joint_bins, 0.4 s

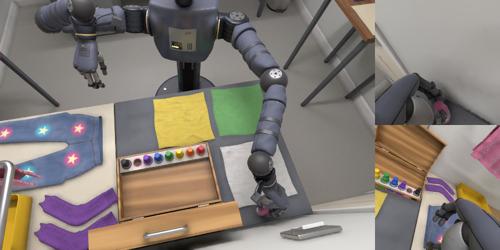R joints 119 60 -73 118 91 -101 57, 440 -240 273, 0 0 -100, 100 0 0, 38, tips 15 20 125, 24 73 125, 6 73 125, -10 40 66, -22 39 59. L joints 97 29 -102 43 62 -68 101, 790 384 69, 36 -12 -93, -32 -95 0, 14, tips 15 -31 125, 24 -59 125, 6 -60 125, -10 -40 60, -21 -39 55. Torso joints 518. Base. Camera 852 120 863, -41 -6 -91, -12 99 -1

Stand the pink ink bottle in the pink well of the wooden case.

128 128 128 128 128 128 128 100 128 128 128 128 128 128 128 128 128 128 128 128 128 128 128 133 130 130 133 128 122 127 0 128 127 128 128 128 128 128 129 127 128 128 127 128 127 126 128 128 128 128
